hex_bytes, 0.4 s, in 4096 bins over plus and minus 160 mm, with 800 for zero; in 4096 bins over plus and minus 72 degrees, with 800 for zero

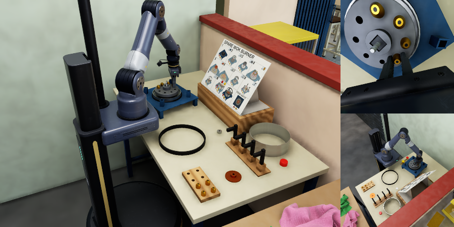R 2 850 1706, 0 100 -1, -15 1 99, 19. Base. Camera 965, -1 53 85, 100 2 0

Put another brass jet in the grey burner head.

80A805800800800800AFD800800800
